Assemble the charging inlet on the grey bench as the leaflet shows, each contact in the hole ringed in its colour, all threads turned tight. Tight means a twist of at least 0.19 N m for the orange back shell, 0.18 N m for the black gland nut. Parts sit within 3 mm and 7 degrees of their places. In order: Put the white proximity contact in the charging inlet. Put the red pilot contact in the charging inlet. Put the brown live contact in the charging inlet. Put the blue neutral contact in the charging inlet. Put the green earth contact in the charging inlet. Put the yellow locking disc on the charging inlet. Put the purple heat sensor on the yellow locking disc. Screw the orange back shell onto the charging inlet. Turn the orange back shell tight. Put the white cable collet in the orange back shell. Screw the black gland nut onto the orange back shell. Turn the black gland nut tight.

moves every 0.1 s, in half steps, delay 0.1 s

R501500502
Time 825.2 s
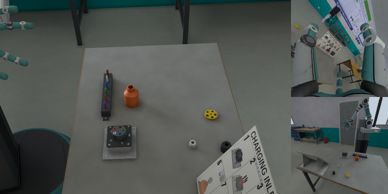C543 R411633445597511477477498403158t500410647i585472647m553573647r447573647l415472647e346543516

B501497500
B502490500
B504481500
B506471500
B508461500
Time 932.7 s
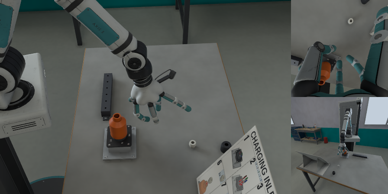C543 R504718460522598500456510411040t500472646i612464630m517523646r483522647l391465633e423584460

R600558491490434514500
R596556491491436518500
R583554490494442521500
R567548493498454520500
R541536496500472513500
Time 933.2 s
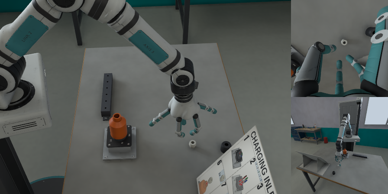C543 R530734458509600500516499401040t500472647i613464629m516523647r483523647l387463629e452604458

R516522497499486504500
R504508499
R500502500500500500500
hold
hold
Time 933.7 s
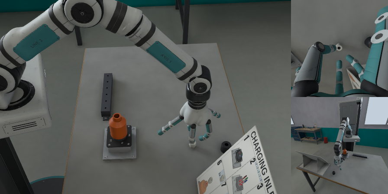C543 R538741457500600500534500406040t500472647i613464629m516522647r483523647l387463629e460613458

R498512501
R496526501499500498500
R496540499
R497546499
R499538498
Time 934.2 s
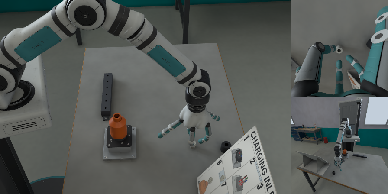C543 R538747457500600500534500406040t500472647i613464629m516522647r483523647l387463629e462616458

R497526499
R498510501
R498502501
hold
hold
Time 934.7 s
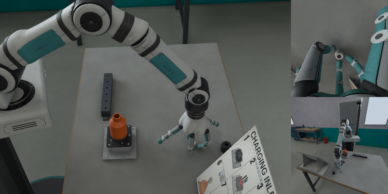C543 R538753457500600500534500406040t500472647i613464629m516522647r483523647l387463629e464619458

Rt500504500m498497500r503497500
Rt500505500m497496500r504496500
Rt500506500m497496500r504495500
Rt500505500m497496500r504495500
Rt500505500m497496500r503495500
Rt500506500m497496500r504495500
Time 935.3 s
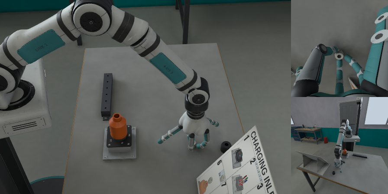C543 R538753457500600500534500406027t500479647i613464629m513518647r488517647l387463629e464619458

Rt500506500m497495500r504495500
R497496499t500500499m497495500r501499499
R497488499t500505497i499500501m497497498r503495497l501500501
R496476499500498500500t500510494i495501504m495494495r505492494l505502504
R484456501500492500500i494501505l506502505
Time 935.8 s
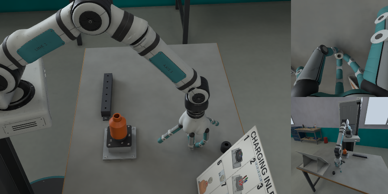C543 R538751457501600500534500406022t500481647i612464629m511515648r489515648l387463629e464619458

R467440502500484500500i494502505m496495496r505493496l506502505
R445432505500472500500i494502505l506502505
R427430507500462500500i494502505l506502505
R414432506500456500500i494502504r506492496l506502504
R409434506499452503500t500510495i494502504m496494496r506491495l506502504
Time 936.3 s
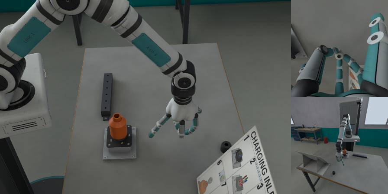C543 R525735458501600500556499417021t500482647i603466637m511515646r489515647l397467637e452604459

R406436507499450503500t500512494i494502504m495493496r507490494l507502504
R406440507501450502500i493502504l507502504
R404444508501448502500i493502504l507502504
R402448508499448503500i494502503m495492496l507502504
R398450509499446503500i495502503
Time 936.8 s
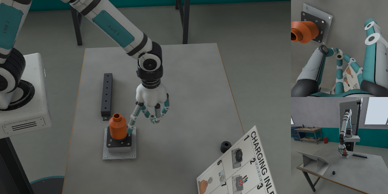C543 R499719460501600500588499452021t500482647i594470643m511515646r489515647l407470643e428587460

R397454507501444502500
R403464506501448502500
R414476506501454502500
R439496505499466503500
R465514501499480503500
